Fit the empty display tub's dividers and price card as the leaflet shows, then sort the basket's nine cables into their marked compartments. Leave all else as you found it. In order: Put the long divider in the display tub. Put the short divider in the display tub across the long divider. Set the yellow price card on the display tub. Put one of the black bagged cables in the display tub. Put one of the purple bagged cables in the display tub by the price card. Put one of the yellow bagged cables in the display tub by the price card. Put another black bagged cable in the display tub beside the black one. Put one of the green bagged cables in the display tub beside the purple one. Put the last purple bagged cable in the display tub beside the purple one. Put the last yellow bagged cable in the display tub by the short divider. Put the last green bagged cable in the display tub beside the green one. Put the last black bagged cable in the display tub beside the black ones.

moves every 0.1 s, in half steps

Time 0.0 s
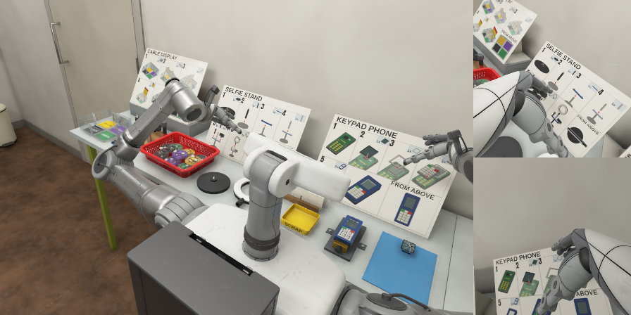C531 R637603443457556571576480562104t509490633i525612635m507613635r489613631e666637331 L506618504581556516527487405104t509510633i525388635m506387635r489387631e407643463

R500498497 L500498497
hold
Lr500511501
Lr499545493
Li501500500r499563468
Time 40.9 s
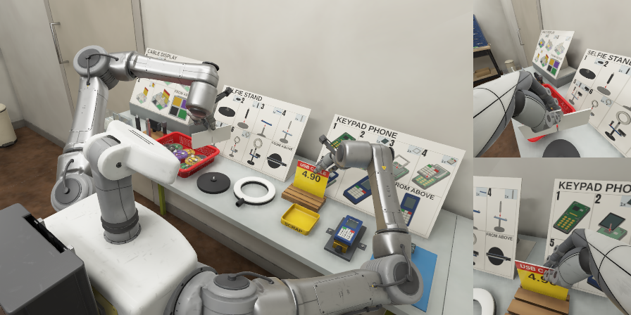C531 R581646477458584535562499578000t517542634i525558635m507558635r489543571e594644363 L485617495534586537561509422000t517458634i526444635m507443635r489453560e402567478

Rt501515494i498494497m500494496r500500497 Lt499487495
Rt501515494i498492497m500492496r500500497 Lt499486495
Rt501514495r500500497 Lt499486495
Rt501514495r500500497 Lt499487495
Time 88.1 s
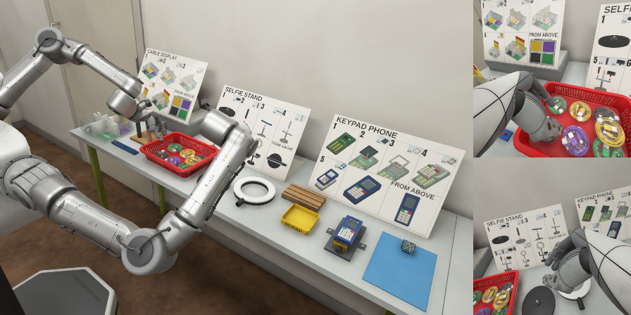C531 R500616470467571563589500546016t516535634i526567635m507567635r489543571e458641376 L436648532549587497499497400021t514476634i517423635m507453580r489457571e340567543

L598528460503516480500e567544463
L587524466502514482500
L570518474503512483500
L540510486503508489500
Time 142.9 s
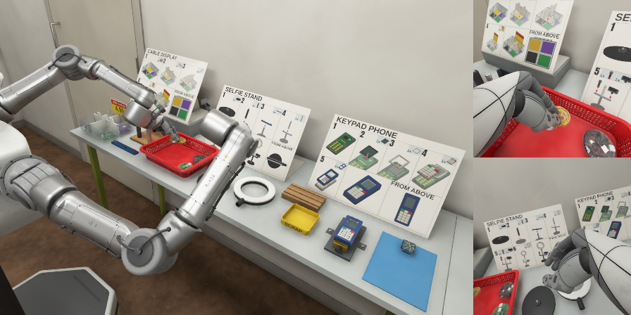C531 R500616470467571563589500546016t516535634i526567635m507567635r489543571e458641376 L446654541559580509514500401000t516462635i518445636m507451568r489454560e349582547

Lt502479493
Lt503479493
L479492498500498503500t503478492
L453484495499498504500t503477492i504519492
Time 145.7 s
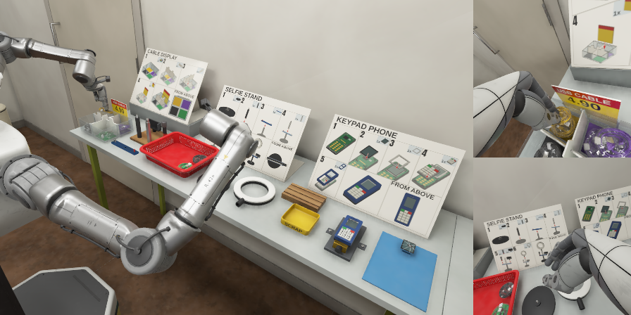C531 R500616470467571563589500546016t516535634i526567635m507567635r489543571e458642376 L350652606513599503524499403000t517459635i519449634m507451568r489454560e265580577

L497568503t502479492e520520514
L500552497t502479492
L497530497t502480493
Lt502480493
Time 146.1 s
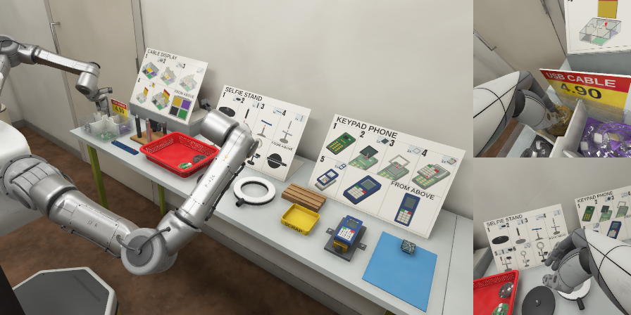C531 R501616470467571563589500546016t516535634i526567635m507567635r489543571e458642376 L350664606513599503524500403000t517459635i519449634m507451568r489454560e267583579

Lt502480493
Lt502479492
Lt502479492
Lt502483494i502513494m500500501r500500501
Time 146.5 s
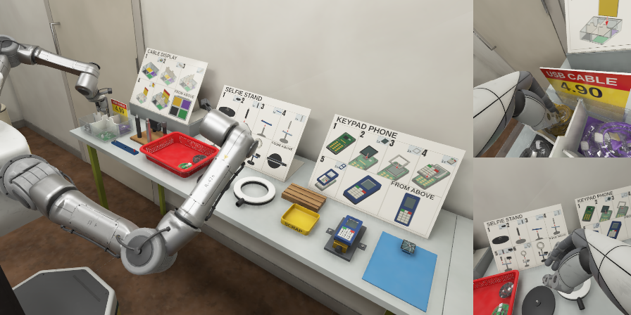C531 R501616470467571563589500546016t516535634i526567635m507567635r489543571e458642376 L350664606513599503524500403000t517459635i519449634m507451568r489454560e267583579

L499496499t500494497i499500499m500501506r500502505
Lt499506499i498485502m500501508r500500507
L497496500t499510499i498483501m500503509r500502509
Lt498511500i498484500m500501507r500502507
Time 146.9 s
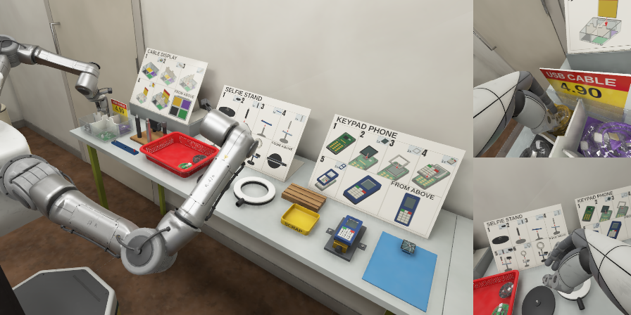C531 R501616470467571563589500546016t516535634i526567635m507567635r489543571e458642376 L350664606513599503524500403002t516463634i517437636m507453576r489455567e267583579

Lt499506501i499493500m500500502
Lt500502500m500499502
hold
hold
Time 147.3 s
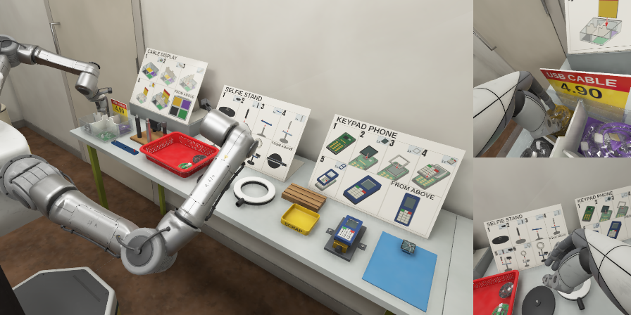C531 R501616470467571563589500546016t516535634i526567635m507567635r489543571e458642376 L350664606513599503524500403011t515469634i516430636m507453580r489457571e267583579

hold
hold
L497470500t500502501i500498500
L500440497t499505500i500495500
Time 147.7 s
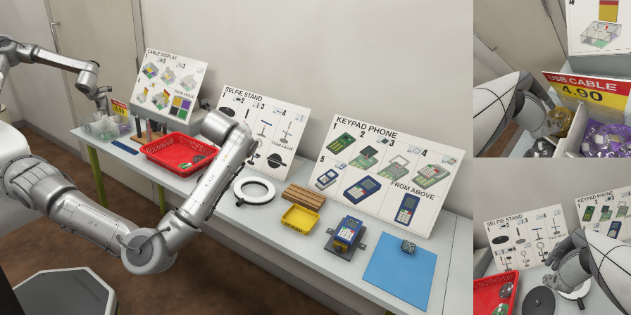C531 R501616470467571563589500546016t516535634i526567635m507567635r489543571e458642376 L350660607513599503524500403013t515470634i516429636m507453580r489457571e267582579

L506418483501502499500t499506500i500493500
L515416466500502497500t499505500
L529440438500504494500e520466483
L541470416500504494500
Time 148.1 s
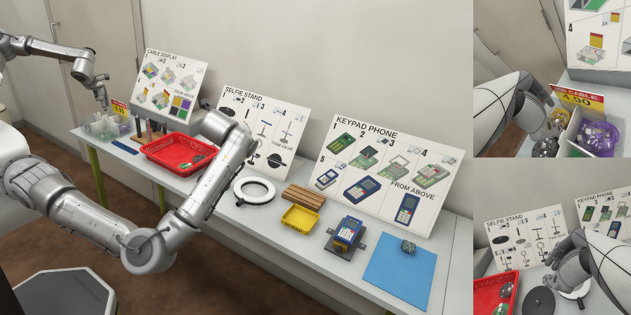C531 R500616470467571563589500546016t516535634i526567635m507567635r489543571e458642376 L354646597516599503522500402022t514476634i516423636m507453580r489457571e266576575

L549486402500506494500
L551488400500506494500
L551488403500506492500
L553488403500506492500e571474484
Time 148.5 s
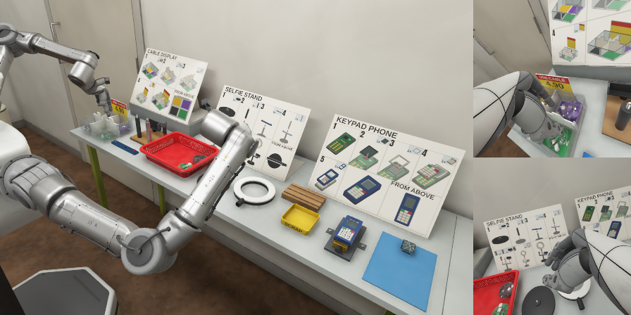C531 R501616470467571563589500546016t516535634i526567635m507567635r489543571e458642376 L366643577521598504518500402022t514476634i516423636m507453580r489457571e278571573

L559490409500506492500e581474480
L567494412499506493500e588480478
L576496420499508493500e592488477
L581498426500508492500e594492473
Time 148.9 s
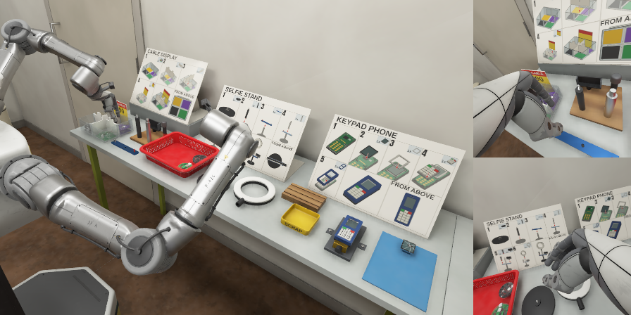C531 R501617470467571563589500546016t516535634i526567635m507567635r489543571e458642376 L381642559526597503513499401022t514476634i516423636m507453580r489457571e295566568

L583498430500506492500e594496470
L584498432500506492500e592500469
L586500433500506489500e591502464
L586502433500508489500
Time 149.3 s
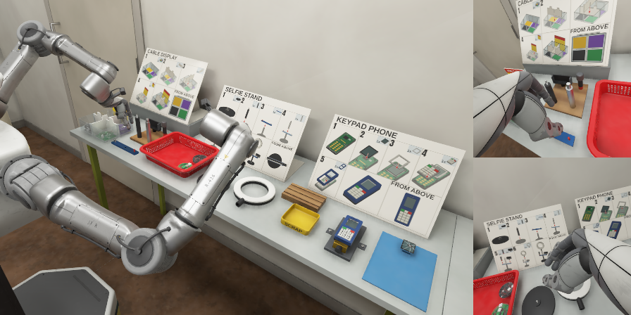C531 R501616470467571563589500546016t516535634i526567635m507567635r489543571e458641376 L399643545532595502509499400022t514476634i516423636m507453580r489457571e314565561

L588504436502508490500
L590510440502506490500
L590516443502506490500
L591520444499508490500
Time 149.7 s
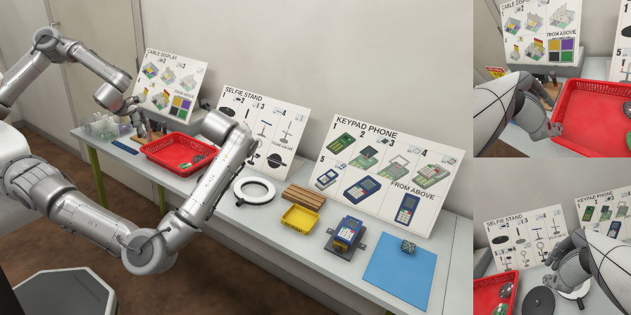C531 R501616470467571563589500546016t516535634i526567635m507567635r489543571e458641376 L419645532537593501505500400022t514476634i516423636m507453580r489457571e332568552

L593522449499508490500
L592526452502506490500
L591526450502506490500
L591524450502506490500e569538441
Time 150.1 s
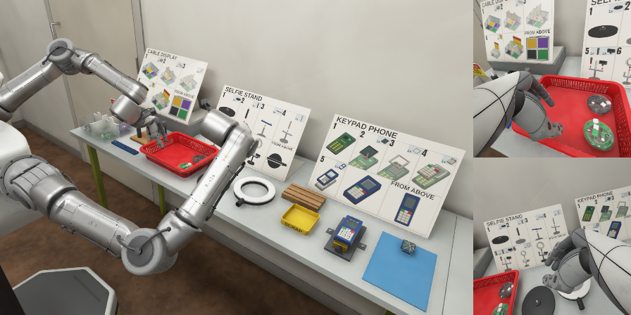C531 R501616470467571563589500546016t516535634i526567635m507567635r489543571e458641376 L436650523541591500501499400022t514476634i516423636m507453580r489457571e348576542

L577520458502506490500
L558516468
L530508485500502494500
hold
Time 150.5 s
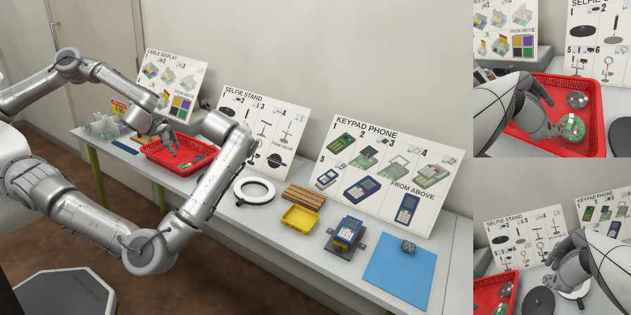C531 R501617470467571563589500546016t516535634i526567635m507567635r489543571e458641376 L450654515544590499498500400022t514476634i516423636m507453580r489457571e357581533

L499496504
hold
hold
Le504516510
